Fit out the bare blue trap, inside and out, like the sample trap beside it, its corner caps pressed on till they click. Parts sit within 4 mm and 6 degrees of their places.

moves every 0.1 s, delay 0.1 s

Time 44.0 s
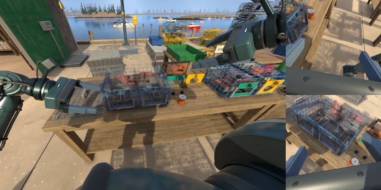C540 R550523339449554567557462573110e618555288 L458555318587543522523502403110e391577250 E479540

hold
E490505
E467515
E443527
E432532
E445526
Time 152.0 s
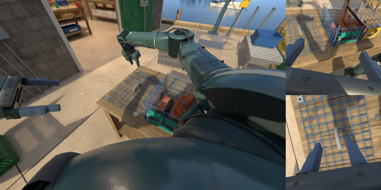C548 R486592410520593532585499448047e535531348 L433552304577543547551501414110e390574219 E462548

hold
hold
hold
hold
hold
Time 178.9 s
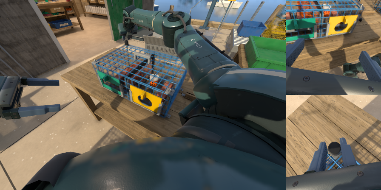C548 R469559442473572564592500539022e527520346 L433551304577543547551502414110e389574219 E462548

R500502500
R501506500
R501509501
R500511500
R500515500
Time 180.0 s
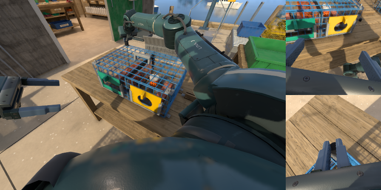C548 R468560443471569566592501539012e528521347 L433551304577543547551502414110e389574220 E462548

R503481499499499499500
R511468497499497500500e514480498
R521469490498494499500
R537482487496491498500
R548494484494488497536
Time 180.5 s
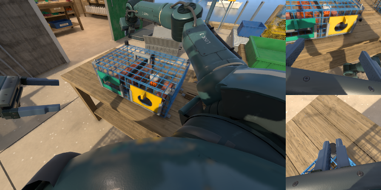C548 R473550441470571564590500543012e535514346 L433551304577543547551502414110e389574219 E462548

R554501481493486496500
R556506479493485496500
R557512479494485496500
R557515479494485495500
R556516479494486494500
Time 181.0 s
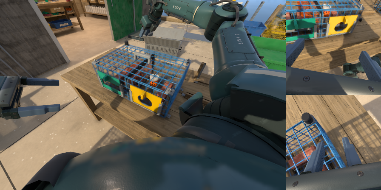C548 R502551430461580546576500565041e565515343 L433551303577543547551502414110e389574219 E462548

R555517480495486495500
R556520480495486495500
R556522480495486494500
R553525481496486494500
R552528482496487494500
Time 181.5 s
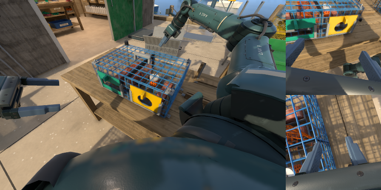C548 R533561419459587527556501583048e584523335 L433551303577543547551502414110e389574219 E462548

R548534483497488494500
R542538485498490495500
R529543490498493496500
R516546495499496497500
R506547498e497504502
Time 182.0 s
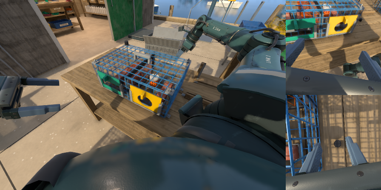C548 R557580411463592515538501592048e592529329 L433551304577543547551502414110e389574219 E462548

R502543499
R500533500500500500500
R500523500
R499511500
hold
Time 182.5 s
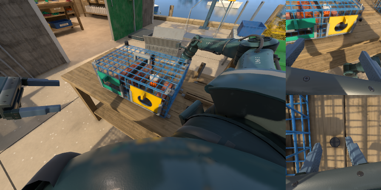C548 R558601410464592514537501593048e591532331 L433552303577543547551502414110e389574219 E462548

hold
hold
hold
R500512500
R500524500
R500529500
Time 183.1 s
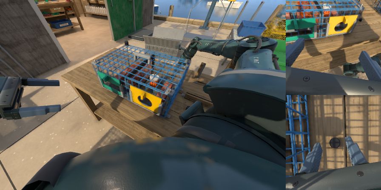C548 R558604410464592514537501593048e590533331 L433552304577543547551502414110e389574219 E462548

R500526500
R500520500
R500514500
R500507500
R500502500
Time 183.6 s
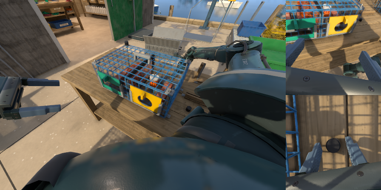C548 R558616410464592514537501593048e586536334 L433552304577543547551502414110e389574219 E462548

hold
R500500500500500500470
hold
hold
hold
hold
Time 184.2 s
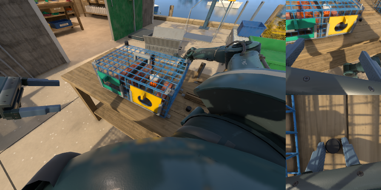C548 R558617410464592514537501593029e586536334 L433552304577543547551502414110e389574219 E462548

hold
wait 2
R501488500
R501474500
R500459500
R499448501
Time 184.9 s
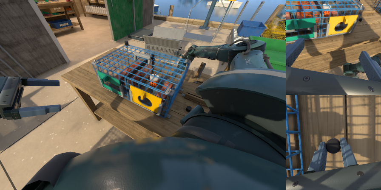C548 R559611410464592514537501593027e588535333 L433552304577543547551502414110e389574219 E462548

R499441501
R498440501
R490443502499501500500
R480448503499503500500e492486504
R467455504500504500500e488484509
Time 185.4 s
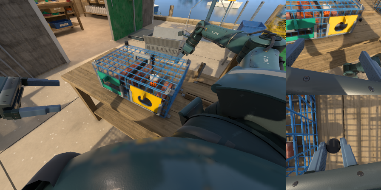C548 R557580411464592514538501593027e592529330 L433552304577543547551502414110e389574219 E462548

R457461505500504500500e483485511
R449469503500505500500e481484511
R444476501500506500500
R441481498500506500500
R440486495500506501500
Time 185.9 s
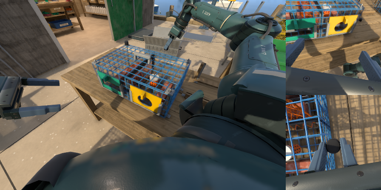C548 R533560412466593517546501589027e582520335 L433551304577543547551502414110e389574219 E462548

R440489492501506501500
R440491489501505500500
R440493486500505500500
R441494485500505501500e468486509
R442495484500505501500e467485506
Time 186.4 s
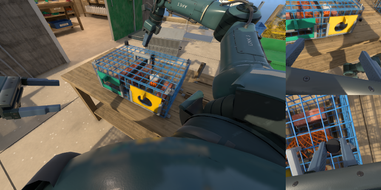C548 R499554407468592521556500583027e568514341 L433551304577543547551502414110e389574219 E462548

R442495482500505500500
R442497480500505500500
R442498478500505500500
R443499477500505500500
R444499476500504501500
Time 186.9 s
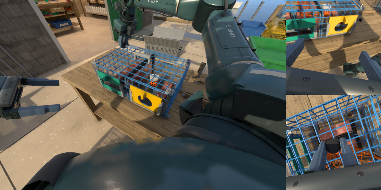C548 R467552397471592524563500577027e547507344 L433551304577543547551502414110e389574219 E462548

R444502475500504501500
R446504476500504500500e453495492
R453507478500503500500e458497491
R463510481500503500500
R478515489
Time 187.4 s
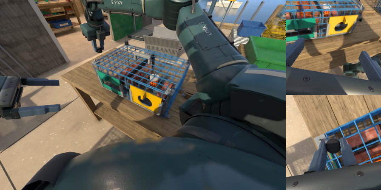C548 R438554383473592526569500572027e523505341 L433551304577543547551502414110e389574219 E462548

R490515495
R497509499
R500503500
hold
hold
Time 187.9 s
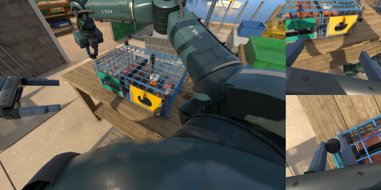C548 R432559380473592527570500571027e517507340 L433551304577543547551502414110e389574219 E462548

R500501500
R500503499501500501500
R500505499
R500505500
R500506500
R500506500
